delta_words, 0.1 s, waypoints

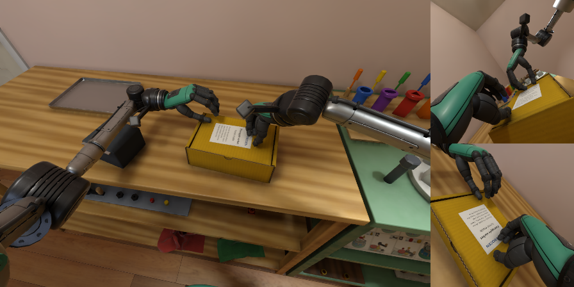R 100 383 371, -9 100 1, -19 -3 98, 22, tips 15 29 124, 21 65 125, 4 66 126, -13 67 122, -27 69 109. L -17 367 445, 80 59 -11, -58 81 7, 22, tips 15 -28 125, 21 -65 125, 4 -65 126, -13 -66 122, -28 -68 109. Base. Head 9 43. Camera 1337, -1 74 67, 100 1 0

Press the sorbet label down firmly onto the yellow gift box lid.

R right 4 down 9 near 2 tipnear 1 open 1t500500500i500500500m500502502r500500500l500501500 L left 12 down 2 away 22 cw 6 open 1t500500500i500500500m500500500r500500500l500500500 B500500501 E505499
